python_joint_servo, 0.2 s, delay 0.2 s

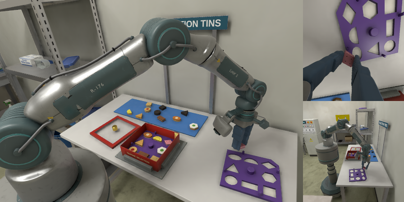R joints 49 62 69 -1 55 -103, 462 -504 55, -9 7 -99, -82 57 11, 28. Torso joints 231. Base. Camera -177 -444 611, 80 37 -48, 36 -93 -11
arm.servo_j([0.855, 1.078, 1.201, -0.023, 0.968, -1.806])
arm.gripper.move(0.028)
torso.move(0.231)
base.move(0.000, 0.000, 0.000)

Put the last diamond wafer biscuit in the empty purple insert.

arm.servo_j([0.959, 1.203, 0.932, -0.025, 1.111, -1.828])
arm.gripper.move(0.025)
